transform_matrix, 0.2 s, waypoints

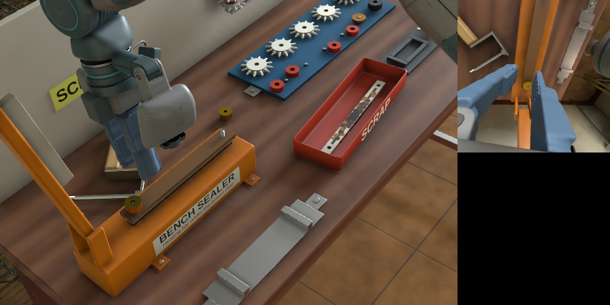R 515 355 132, -18 -7 -98, -92 -33 20, 30. Base. Camera -109 459 740, 68 -24 -69, -41 -91 -8
matrix: 0.335 -0.924 -0.184 0.515 -0.942 -0.328 -0.067 0.355 0.002 0.195 -0.981 0.132; gripper: 0.030
base: 0.000 0.000 0.000

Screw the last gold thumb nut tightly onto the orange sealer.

matrix: 0.351 -0.918 -0.184 0.550 -0.936 -0.344 -0.071 0.316 0.002 0.197 -0.980 0.131
